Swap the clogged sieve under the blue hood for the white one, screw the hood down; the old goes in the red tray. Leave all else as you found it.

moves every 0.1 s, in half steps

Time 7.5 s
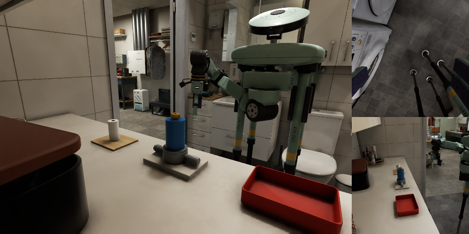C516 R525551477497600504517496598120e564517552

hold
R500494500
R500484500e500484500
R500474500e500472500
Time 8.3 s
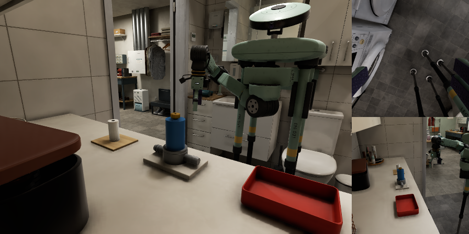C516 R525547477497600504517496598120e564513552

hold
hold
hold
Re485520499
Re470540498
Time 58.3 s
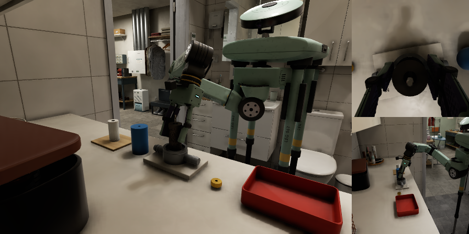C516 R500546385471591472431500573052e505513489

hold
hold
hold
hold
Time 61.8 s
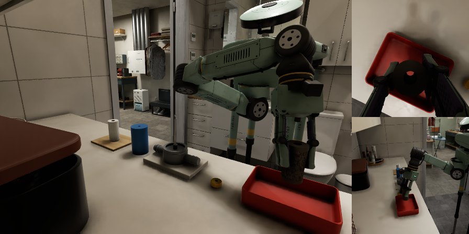C516 R562543340492591460402500519036e511511431

hold
hold
R500518500
R500538500
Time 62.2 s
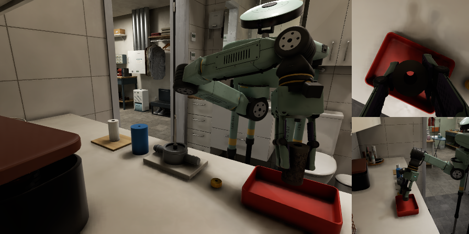C516 R562544339492591460402500520036e511511431

R500548500
R499544502
R499534502
R500526500
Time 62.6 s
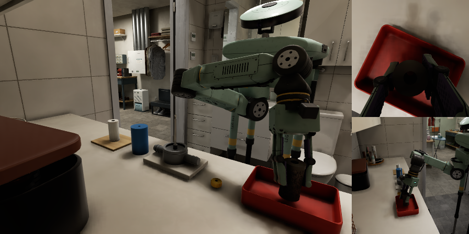C516 R562554340492591460402500520036e509515432

R500522500
R500518500
R500512500
R500504500
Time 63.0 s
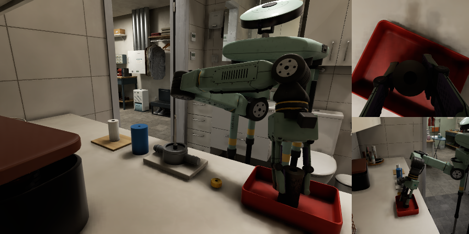C516 R562558339492591460402500520036e509517432

hold
hold
R500500500500500500511
hold
hold
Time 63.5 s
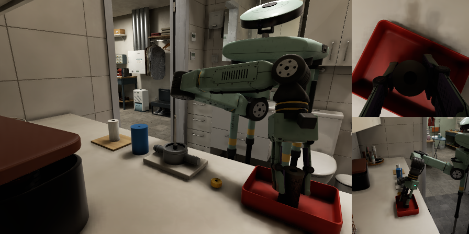C516 R562558339492591460402500520040e509517432

hold
hold
hold
R500484500500500500510
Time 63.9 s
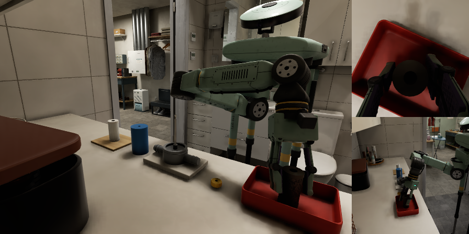C516 R562558339492591460402500520048e509517432

R500458500
R494432504e507476504
R484412510500504500500e506470510
R465414525501510498500
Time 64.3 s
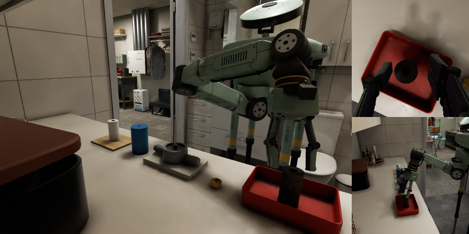C516 R559542341492591460402500522058e510512433

R444428542503516499500
R428438551505520498500
R423442556505522498500
R423446558503524499500
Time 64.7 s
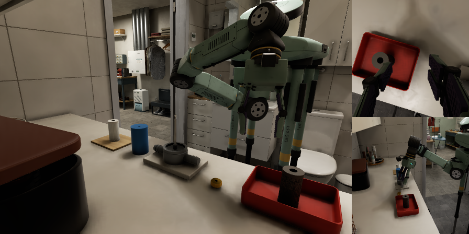C516 R545529352487592464407501535058e508506444

R417452560503524499500
R415462561503524499500
R414472562504524500500e491500560
R414482562504522502500
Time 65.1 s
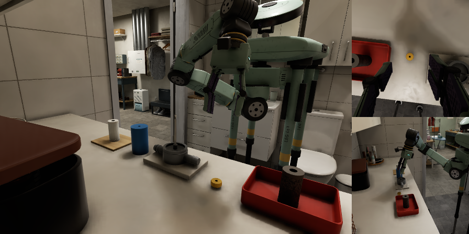C516 R527521365482593468414501551058e506504458

R411490563502522501500
R410496565502524501527
R410498565502524501500
R413500564502522501500
